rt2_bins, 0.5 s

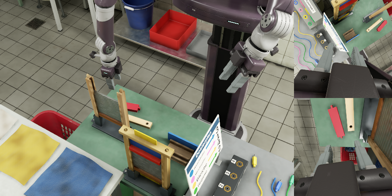R 401 -344 210, -5 2 -100, 98 19 -4, 53. L 479 183 552, 29 -34 -90, -67 -74 7, 43. Base. Camera 1184 375 1305, -53 -38 -76, -53 85 -5

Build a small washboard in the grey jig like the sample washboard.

0 110 126 40 128 123 145 113 128 128 128 128 128 128 138 128 128 128
